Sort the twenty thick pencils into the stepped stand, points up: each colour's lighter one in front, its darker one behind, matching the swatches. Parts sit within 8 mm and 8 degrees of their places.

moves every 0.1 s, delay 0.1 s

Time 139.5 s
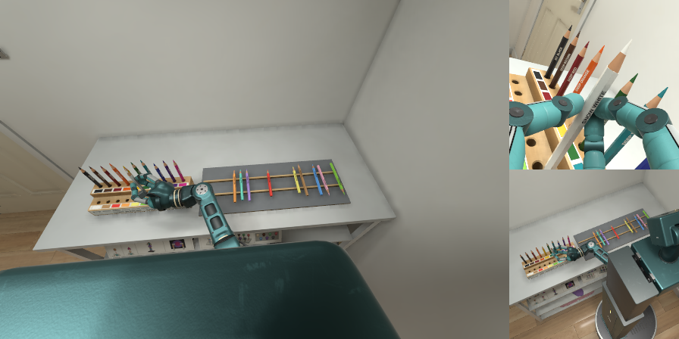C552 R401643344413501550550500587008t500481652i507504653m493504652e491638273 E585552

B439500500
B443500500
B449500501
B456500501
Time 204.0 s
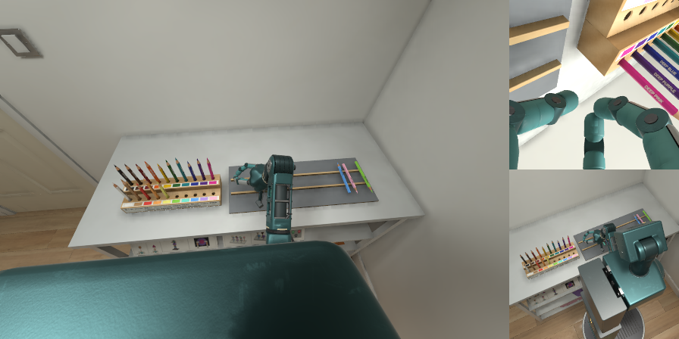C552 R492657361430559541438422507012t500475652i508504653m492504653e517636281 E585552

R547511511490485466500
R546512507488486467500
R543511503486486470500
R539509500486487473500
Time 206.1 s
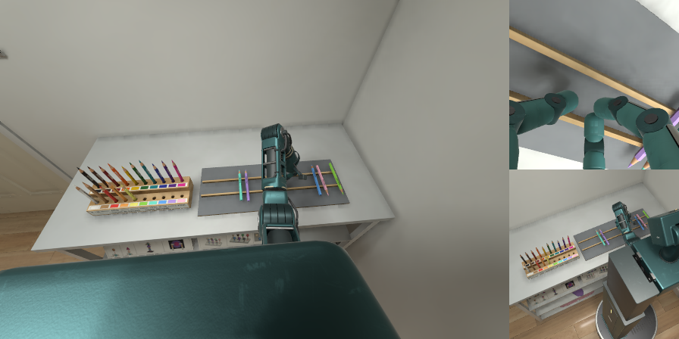C552 R526666362486599499401486490012t500475652i508504653m492505653e519620297 E585552

B566500499
B565500499
B562500499
B556500499
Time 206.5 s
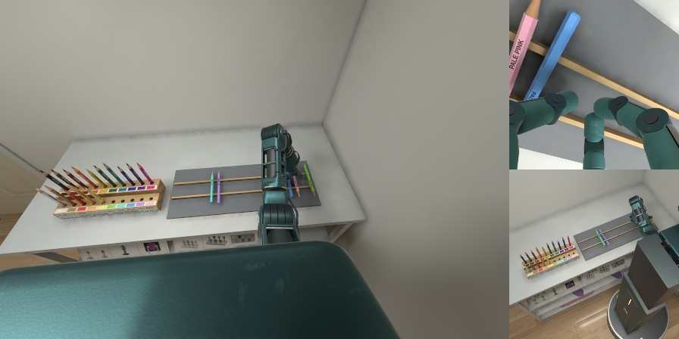C552 R526666362486599499401486490012t500475652i508504653m492505653e519620297 E585552

B550500499
B543500500
B534500500
B524500500
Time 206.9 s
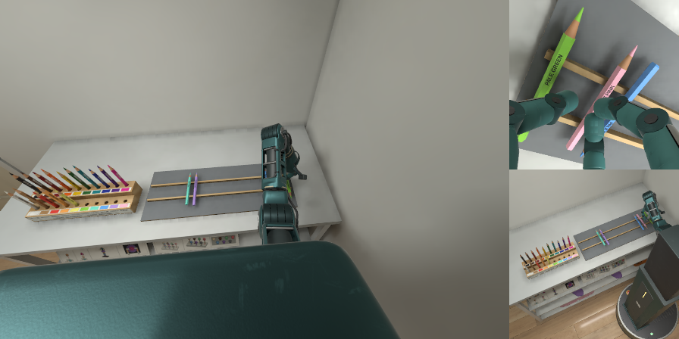C552 R526666362486599499402486490012t500475652i508504653m492505653e515620297 E585552

B515500500
hold
hold
hold
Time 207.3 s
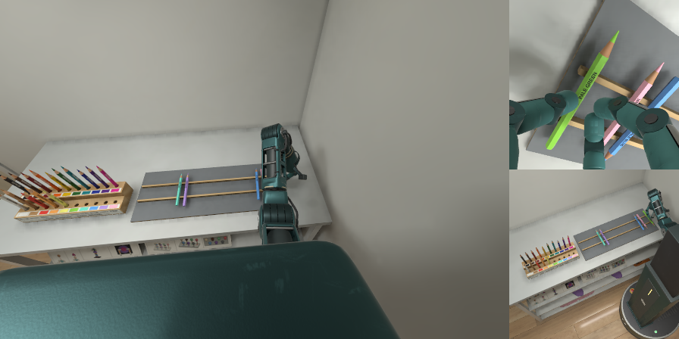C552 R526666362486599499402486490012t500475652i508504653m492505653e515620297 E585552

hold
hold
R503503503
R503506505500499500500
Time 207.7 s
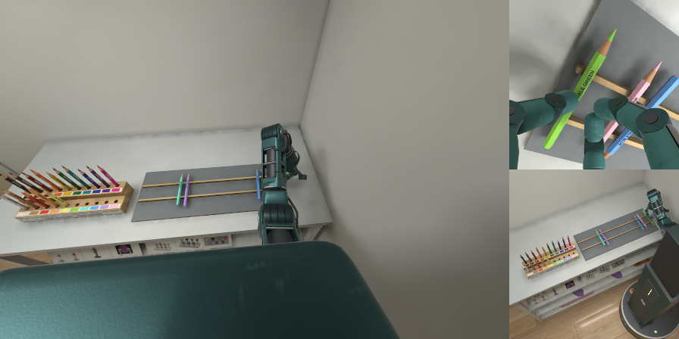C552 R526666362486599499401486490012t500475652i508504653m492505653e515620297 E585552

R502507505
R501508503
R500511501
R499513500
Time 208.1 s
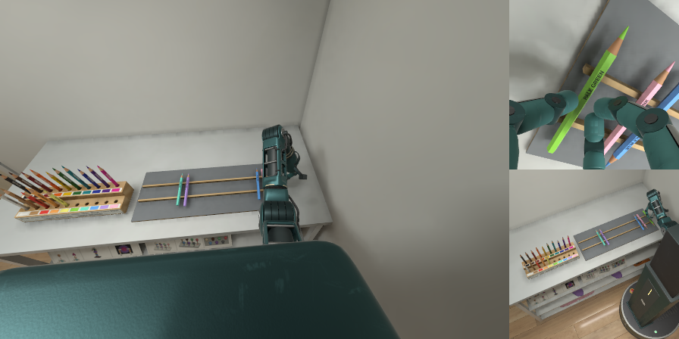C552 R527669364486599498402486489012t500475652i508504653m492505653e516619298 E585552

R498512499
R498508499
R499505500
R500503500
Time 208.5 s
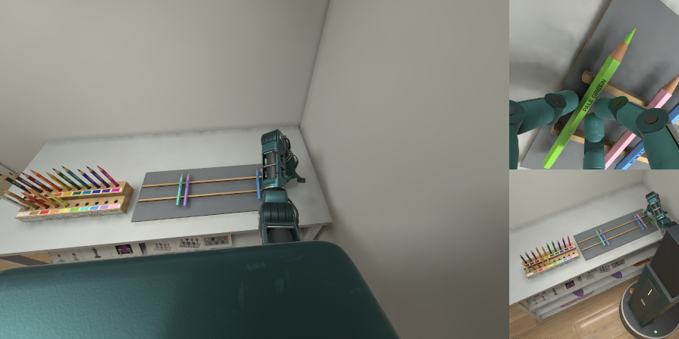C552 R526674364486599498402486489012t500475652i508504653m492505653e516620297 E585552

hold
hold
hold
Rt500506501
hold
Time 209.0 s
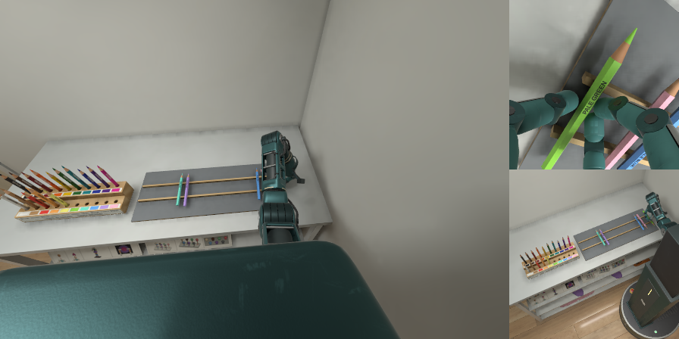C552 R526675364486599499402486489012t500476652i508504653m492505653e516620297 E585552

hold
Rt500504499
Rt500505498i499499499m502499500
Rt500507497i498499498
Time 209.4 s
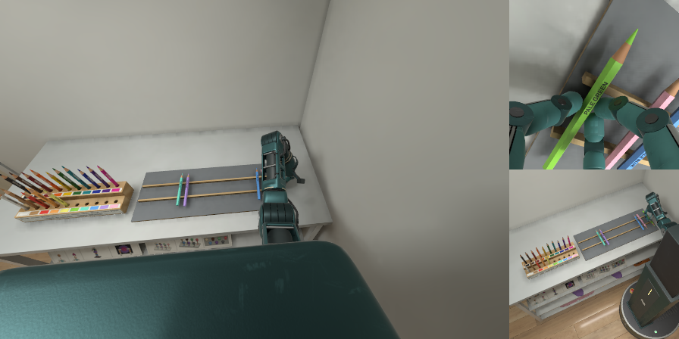C552 R526675364486599499402486489010t500479653i508505653m492505653e516620297 E585552

Rt500507496i498499497m503498499
Rt500507496i497498497
Rm504498498
hold
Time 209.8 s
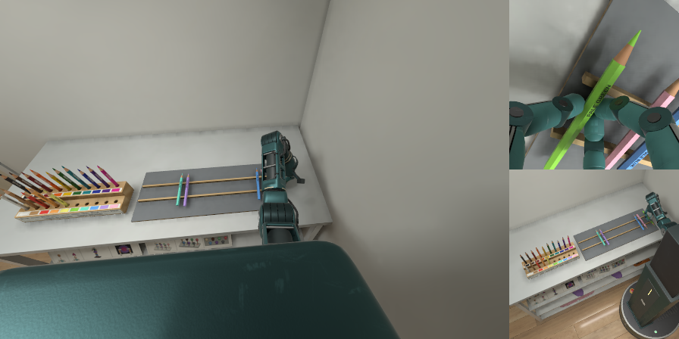C552 R526675364486599499402486489008t500481651i508504652m492504653e515620297 E585552

hold
R501490500
R500480501500501501500
R488477503502505509500
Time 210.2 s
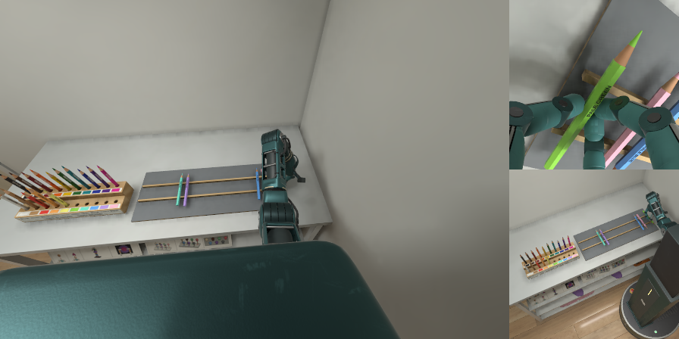C552 R526672364486599499402486490008t500481651i508504652m492504653e516620297 E585552

R472478503503509518500
R456484504503513526500
R443491504502516532500
R437496501500518535500
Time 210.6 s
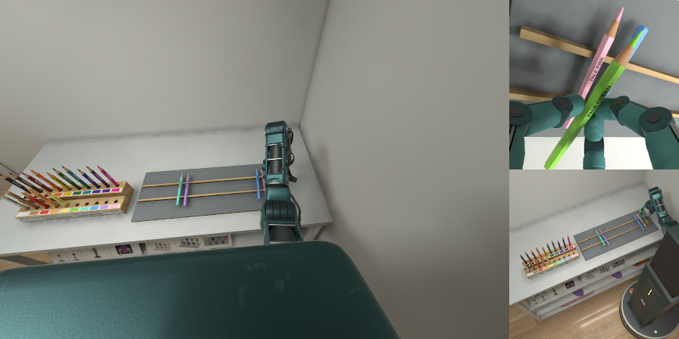C552 R507663367452587509413451506008t500481651i508504652m492504653e517619298 E585552

R435498498497518536500
R435496494493519535500
R436493490490520534500
R438490486486519532500
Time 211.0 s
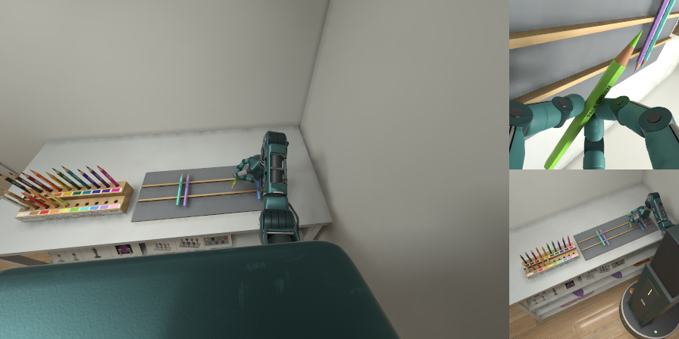C552 R478660365419554523454418533008t500481651i508504652m492504653e515626292 E585552

R438487482482518531500
R437486480479517530500
R438487479478517530500
R439488480477517529500
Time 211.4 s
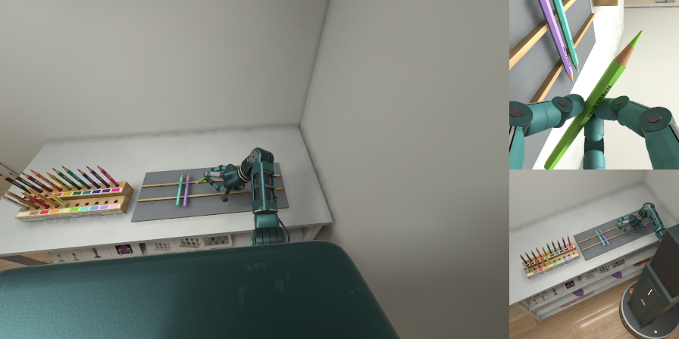C552 R450653357409524535504422563008t500481651i508504652m492504653e509634283 E585552

R441488480477517529500
R445488481476517528500
R449488482474516527500
R453487482474514525500
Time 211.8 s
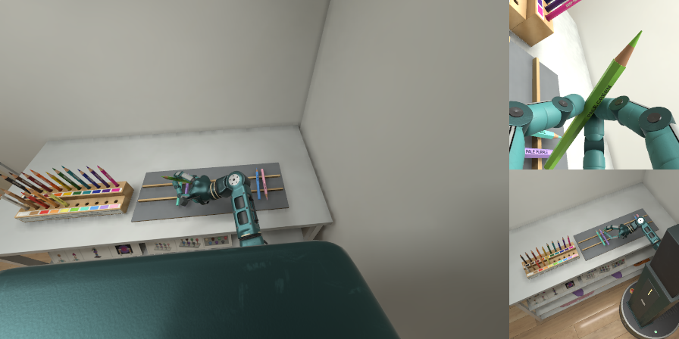C552 R429647351414505551543454578008t500481651i508504652m492504653e504640273 E585552

R458488482475512523500
R469492486480509517500
R481496490487505511500
R491499494494502505500
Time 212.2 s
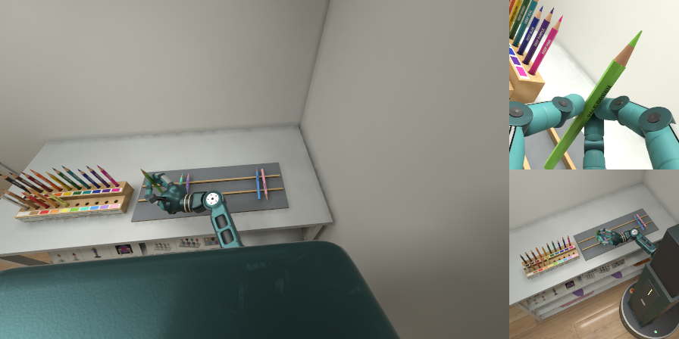C552 R412642344423500563563498577008t500481651i508504652m492504653e498645262 E585552

hold
R500500500500500501500
hold
hold
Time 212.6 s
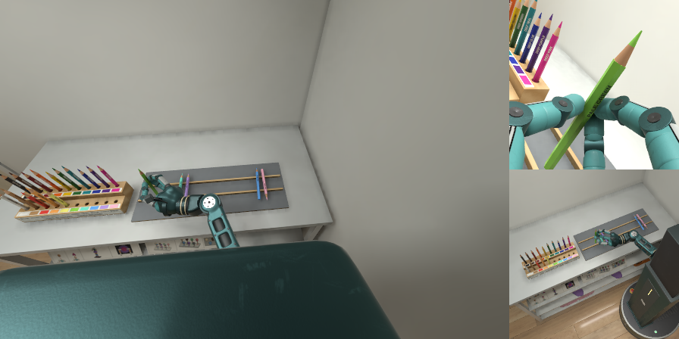C552 R412642343423499564564500577008t500481651i508504652m492504653e498645262 E585552

hold
B494500500
B484500500
R498500500 B472500500
B462500499
